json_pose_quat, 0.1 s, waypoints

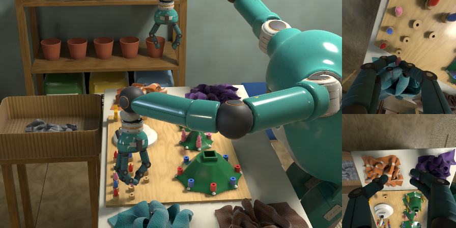R 462 -443 964, 0 0 -100, -100 -1 0, 47, tips 0 -32 145, 12 32 147, -12 31 147. L 612 274 834, 1 19 -98, -89 -45 -10, 0, tips 0 8 144, 12 -12 147, -12 0 142. Base. Camera 631 1543 1714, -9 -88 -47, -100 9 1
{"right": {"position": [0.462, -0.443, 0.964], "rotation": [0.000, 0.710, -0.704, 0.000], "gripper": 0.047, "thumb": [0.000, -0.032, 0.145], "index": [0.012, 0.032, 0.147], "middle": [-0.012, 0.031, 0.147]}, "left": {"position": [0.612, 0.274, 0.834], "rotation": [0.084, -0.850, 0.518, 0.045], "gripper": 0.000, "thumb": [0.000, 0.008, 0.144], "index": [0.012, -0.012, 0.147], "middle": [-0.012, 0.000, 0.142]}, "base": [0.000, 0.000, 0.000]}

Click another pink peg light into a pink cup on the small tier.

{"right": {"position": [0.462, -0.444, 0.964], "rotation": [0.000, 0.707, -0.708, 0.001], "middle": [-0.012, 0.031, 0.146]}, "left": {"position": [0.565, 0.221, 0.871], "rotation": [0.083, -0.910, 0.403, 0.047], "thumb": [0.000, -0.006, 0.136], "index": [0.012, 0.007, 0.139], "middle": [-0.012, 0.006, 0.139]}, "base": [0.001, 0.000, 0.000]}
